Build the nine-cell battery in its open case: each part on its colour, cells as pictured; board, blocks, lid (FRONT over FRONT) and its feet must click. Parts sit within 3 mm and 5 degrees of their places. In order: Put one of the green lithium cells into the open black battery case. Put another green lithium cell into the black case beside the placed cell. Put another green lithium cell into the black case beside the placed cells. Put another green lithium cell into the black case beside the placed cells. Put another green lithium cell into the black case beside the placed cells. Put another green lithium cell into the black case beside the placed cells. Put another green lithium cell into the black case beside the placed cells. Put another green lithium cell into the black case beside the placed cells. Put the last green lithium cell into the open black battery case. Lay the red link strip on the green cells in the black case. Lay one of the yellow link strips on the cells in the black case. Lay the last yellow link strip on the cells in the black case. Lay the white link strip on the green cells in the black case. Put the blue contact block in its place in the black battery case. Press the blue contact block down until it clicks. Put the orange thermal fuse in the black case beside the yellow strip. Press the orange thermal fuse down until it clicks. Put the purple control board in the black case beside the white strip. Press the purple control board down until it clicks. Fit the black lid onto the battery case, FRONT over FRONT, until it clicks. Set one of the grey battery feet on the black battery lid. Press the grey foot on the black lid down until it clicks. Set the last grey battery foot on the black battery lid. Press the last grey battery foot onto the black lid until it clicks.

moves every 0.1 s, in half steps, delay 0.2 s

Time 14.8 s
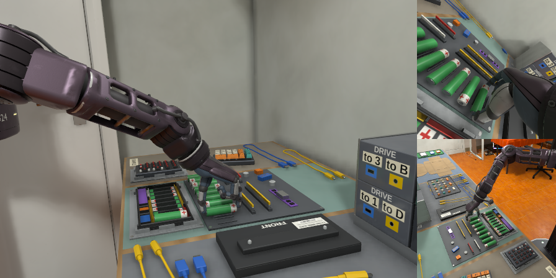C512 R504567394500600500597499525041t513501605i512574605m505537561r492534554l482533549e435494348

R490466500r500500498
R467458500t501515500m500500497r500500498l500500498
R440464499
R417476496i501484499m500500498r499500498l500501498e461480450
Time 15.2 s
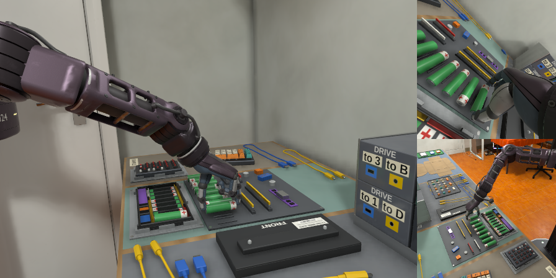C512 R504564394500600501597499526041t512502605i512574605m505537557r492533552l482533546e434493347

R404486495498498500500m500500498r499500498e456488447
R404496497
R413502497
R435514498500500502500t500515500m500501499r500501499l500501499
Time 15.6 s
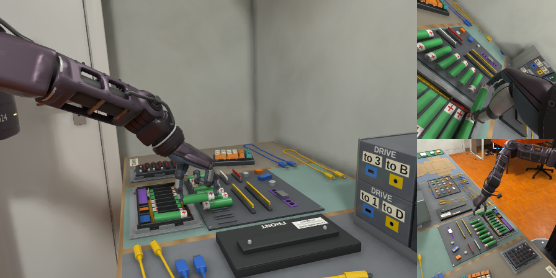C512 R490560393501600500597499526041t513502605i512574605m505537554r492533549l482534544e428489338

R459522500
R482518502
hold
Rr500501499
